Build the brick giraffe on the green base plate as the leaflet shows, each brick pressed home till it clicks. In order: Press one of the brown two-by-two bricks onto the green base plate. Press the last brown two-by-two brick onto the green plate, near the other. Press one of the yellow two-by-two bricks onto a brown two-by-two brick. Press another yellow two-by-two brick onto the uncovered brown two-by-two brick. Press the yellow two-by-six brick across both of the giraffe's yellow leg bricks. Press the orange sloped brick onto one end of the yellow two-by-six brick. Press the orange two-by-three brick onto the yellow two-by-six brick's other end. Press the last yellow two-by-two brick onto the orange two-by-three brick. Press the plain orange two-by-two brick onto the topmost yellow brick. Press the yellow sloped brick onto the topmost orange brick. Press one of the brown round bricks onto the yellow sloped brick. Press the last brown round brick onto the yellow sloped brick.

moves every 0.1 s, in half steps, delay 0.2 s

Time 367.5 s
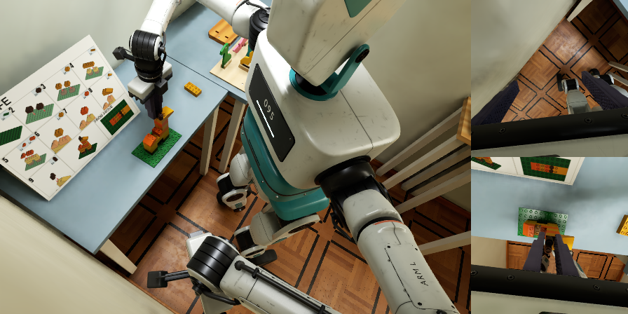C561 R470696385500600500551500586029e485629458 L513677262500600500466500594128e574581228

hold
R500480500
R503458498500500500540
R518434495500500500540
R534422490500500500540
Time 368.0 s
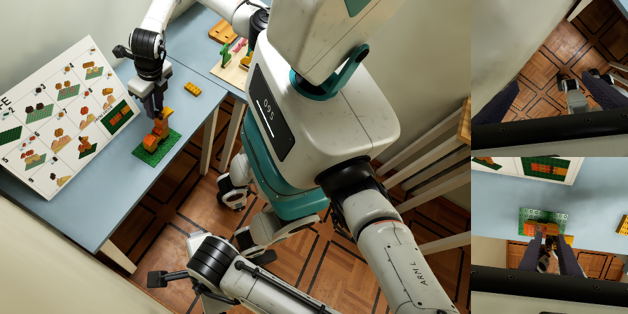C561 R470693384500600500551500586030e485628458 L513676262500600500466500594128e574581228

R543422487500500500540
R545432486502500499540
R535450489502500499540
R524468493499500498540
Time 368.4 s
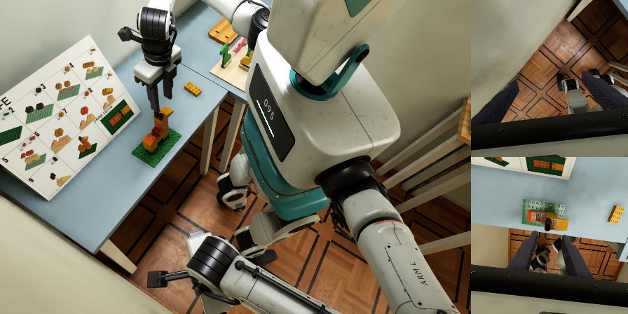C561 R477677382499600500551500586059e484623457 L513676262500600500466500594128e574581228

R512484498499500498540
R504496500
hold
hold
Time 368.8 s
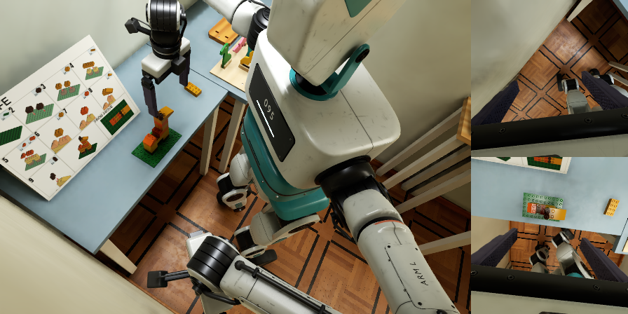C561 R482670381500600500551500586128e482620454 L513676262500600500466500594128e574581228

hold
hold
hold
hold
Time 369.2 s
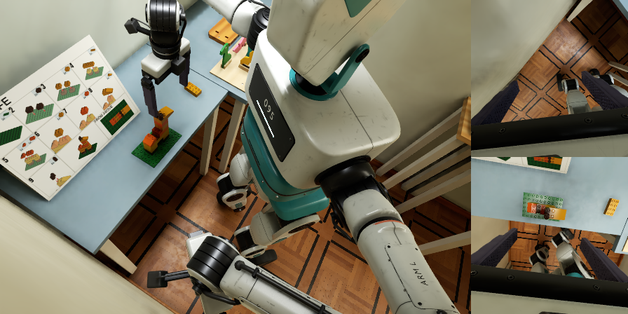C561 R482671381500600500551500586128e482620454 L513676262500600500466500594128e574581228

hold
hold
hold
hold
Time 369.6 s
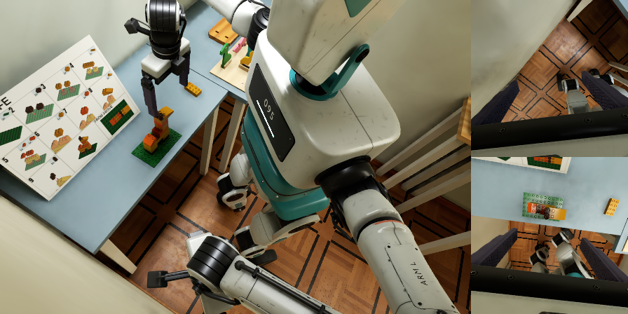C561 R482671381500600500551500586128e482620454 L513676262500600500466500594128e574581228

done
